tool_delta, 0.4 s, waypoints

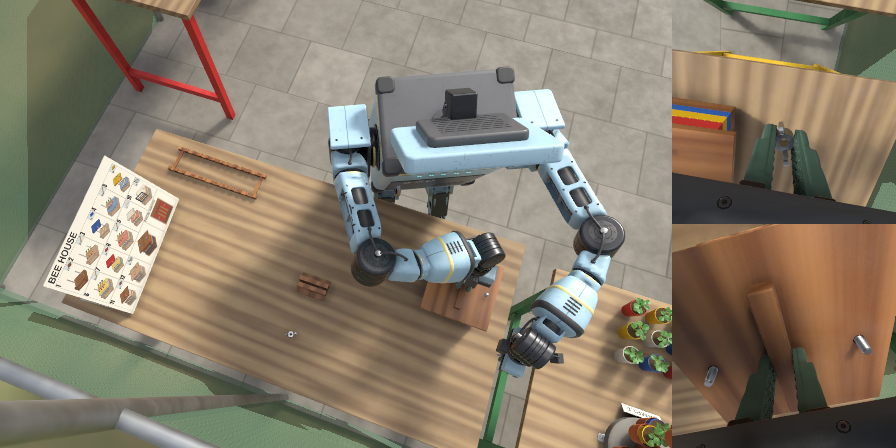R 331 1380 293, -10 97 -24, 93 0 -36, 18. L 408 1323 91, -1 100 -1, -42 -1 -91, 16. Base. Camera 1540, -3 94 33, 100 3 0

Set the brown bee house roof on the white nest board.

R499500496500500500515 L500500500500500500484 B500500500
